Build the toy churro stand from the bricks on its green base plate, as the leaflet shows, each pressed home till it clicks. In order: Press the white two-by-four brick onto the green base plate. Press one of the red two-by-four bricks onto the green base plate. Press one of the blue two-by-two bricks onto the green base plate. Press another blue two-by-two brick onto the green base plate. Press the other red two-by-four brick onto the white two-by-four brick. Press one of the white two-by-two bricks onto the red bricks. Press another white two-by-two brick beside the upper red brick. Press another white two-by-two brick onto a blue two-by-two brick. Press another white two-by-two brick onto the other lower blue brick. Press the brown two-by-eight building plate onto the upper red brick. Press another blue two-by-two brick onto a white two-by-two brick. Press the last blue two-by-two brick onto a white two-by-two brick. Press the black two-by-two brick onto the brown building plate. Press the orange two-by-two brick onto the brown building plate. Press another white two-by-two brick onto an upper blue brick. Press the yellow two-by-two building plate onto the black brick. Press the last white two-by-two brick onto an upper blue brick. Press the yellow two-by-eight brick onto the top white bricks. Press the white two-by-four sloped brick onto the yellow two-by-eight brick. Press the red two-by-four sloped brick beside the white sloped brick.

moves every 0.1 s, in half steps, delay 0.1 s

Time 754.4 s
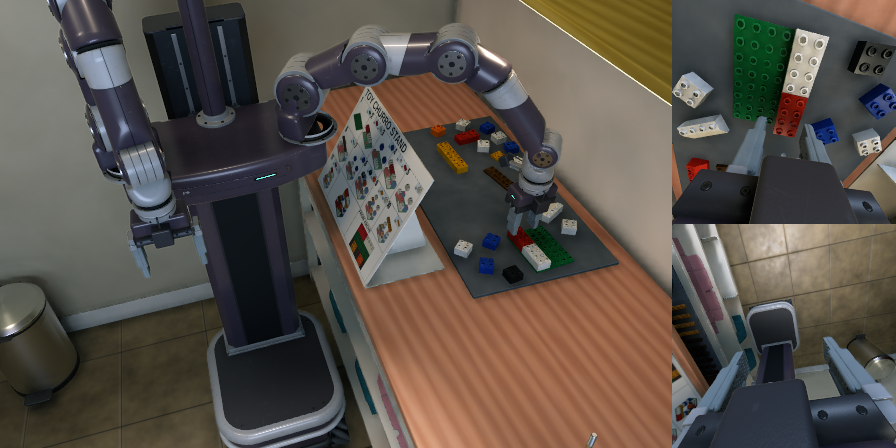C541 R415692443500600500404500473094e396576476 L594732506497600509407501462043e547625509

L514486588496462492500
L514492590496460492500
L514492588496462492500
L514494586496464492500
L512496588496462492500
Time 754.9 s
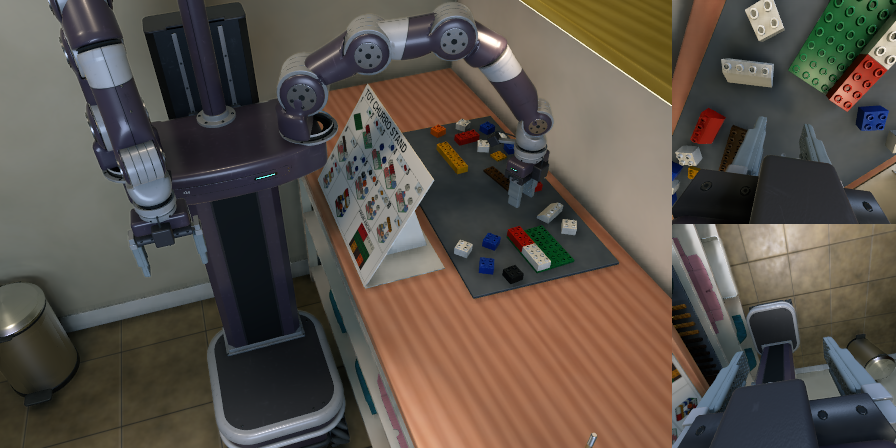C541 R415692443500600500404500473094e396576476 L598729528502600505426505433043e548621524

L512496590496462490500
L514496588496462490500
L514498588496462492500
L514500588496462492500
L514500588496462492500
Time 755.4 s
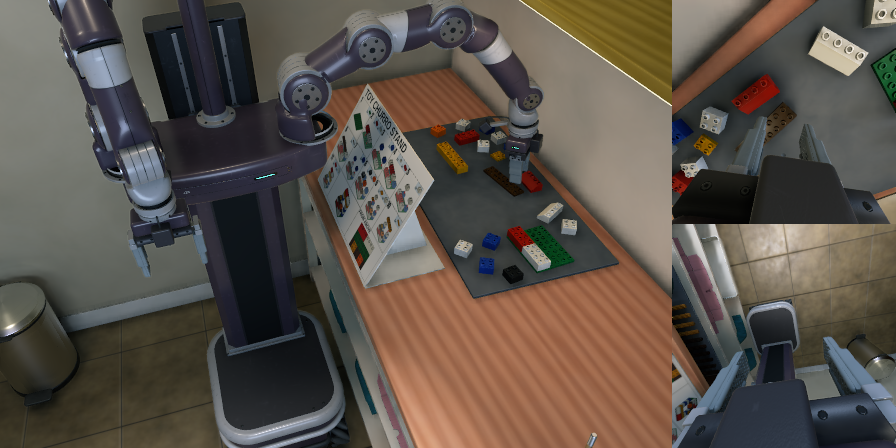C541 R415692444500600500404500473094e396576476 L601729549508600502450506413043e548622539

L516498587498462490500
L516500587498462490500
L514500588496464492500
L514502588496464492500
L514504588496462490500
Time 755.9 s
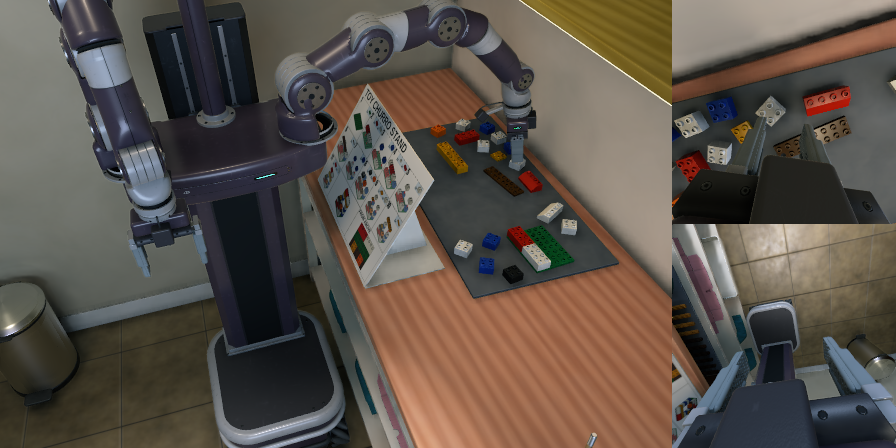C541 R415692444500600500404500473094e396576476 L605730574515599502486504401043e546628553

L514508586496462490500
L513508582498464492500
L509510564498472494500
L506510544498482494500
L503506522500490496500
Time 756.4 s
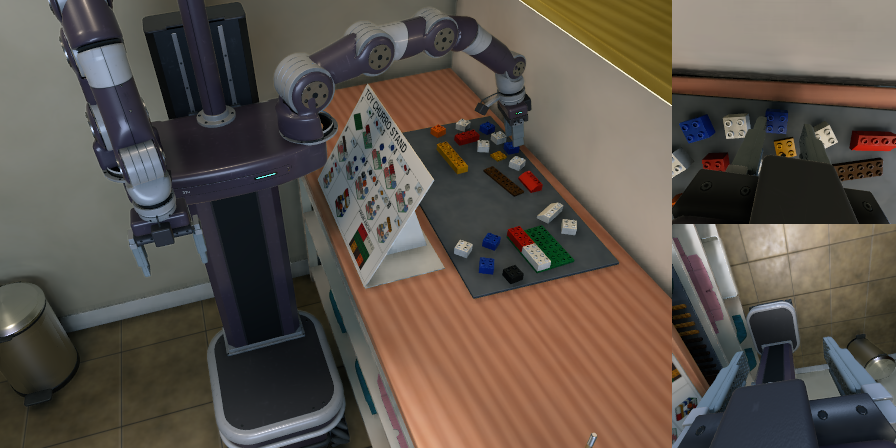C541 R415691444500600500404500473094e396576476 L608732594520598503516500401043e545639563

hold
hold
hold
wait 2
L498498496
hold
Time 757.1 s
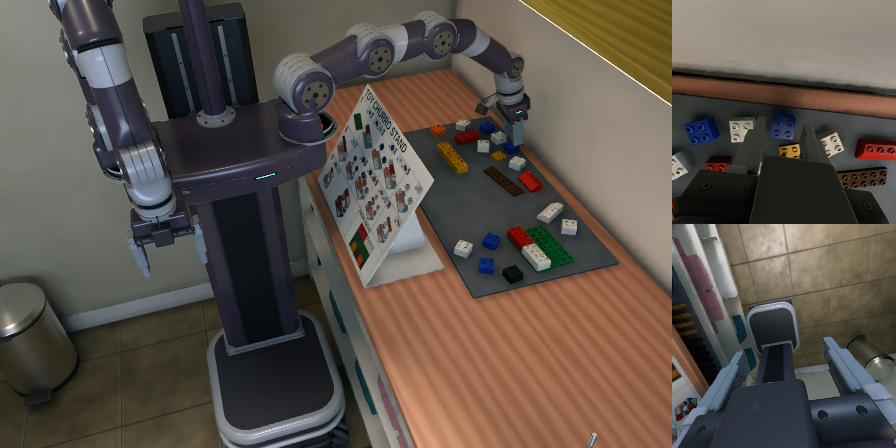C541 R415691444500600500404500473094e396576476 L609733596521598504519500402043e544641565

hold
hold
L496512498500496500500
L494526496500492500500
L494534496500492500500
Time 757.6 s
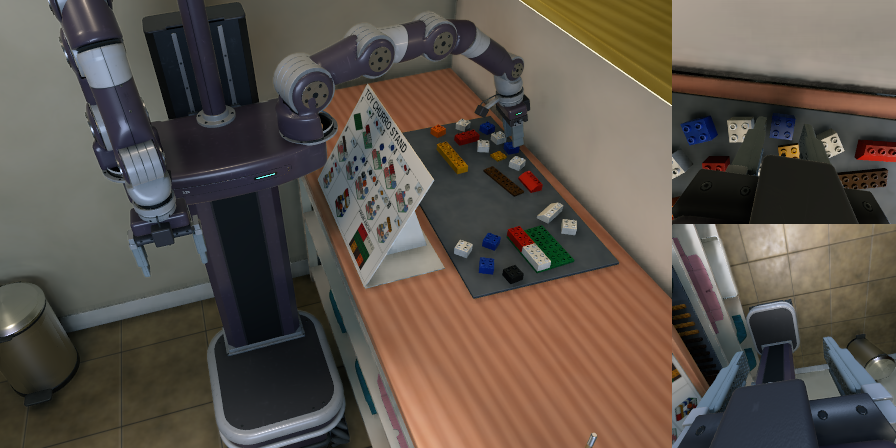C541 R415691444500600500404500473094e396576476 L609735596521598505521500402043e544642565

L496530498
L498516500
L498504500
hold
hold
L498498498500500500460
